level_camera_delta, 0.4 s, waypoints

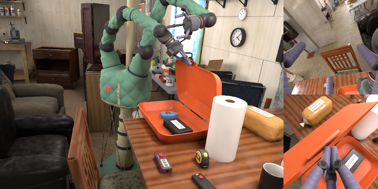R 276 219 1153, 69 66 -29, -4 -37 -93, 2. L 159 30 1117, -88 18 -43, -43 4 90, 102. Camera 1497, 1 34 94, 100 -4 0

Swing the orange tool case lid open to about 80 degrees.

R503499501499500501498 L498500499500500500500
